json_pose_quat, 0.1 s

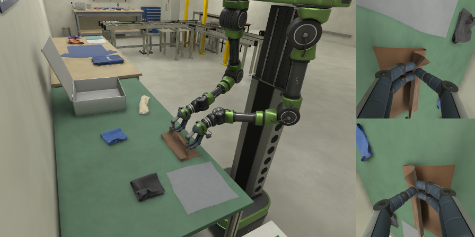R 457 -167 64, 55 -3 -84, -83 4 -55, 0, tips 0 -7 142, 12 8 145, -12 8 145. L 458 12 65, 55 0 -83, 83 0 55, 0, tips 0 8 142, 12 -9 145, -12 -7 145. Base. Camera 1000 828 817, -42 -75 -51, -88 47 4
{"right": {"position": [0.457, -0.167, 0.064], "rotation": [0.198, -0.663, 0.692, -0.208], "gripper": 0.000, "thumb": [0.000, -0.007, 0.142], "index": [0.012, 0.008, 0.145], "middle": [-0.012, 0.008, 0.145]}, "left": {"position": [0.458, 0.012, 0.065], "rotation": [0.203, 0.675, 0.679, 0.205], "gripper": 0.000, "thumb": [0.000, 0.008, 0.142], "index": [0.012, -0.009, 0.145], "middle": [-0.012, -0.007, 0.145]}, "base": [0.000, 0.000, 0.000]}

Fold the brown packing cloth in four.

{"right": {"position": [0.438, -0.167, 0.047], "rotation": [0.220, -0.657, 0.683, -0.231], "thumb": [0.000, 0.005, 0.136], "index": [0.012, -0.003, 0.140], "middle": [-0.012, -0.004, 0.140]}, "left": {"position": [0.439, 0.013, 0.048], "rotation": [0.226, 0.668, 0.672, 0.225], "thumb": [0.000, -0.006, 0.136], "index": [0.012, 0.004, 0.140], "middle": [-0.012, 0.004, 0.140]}}
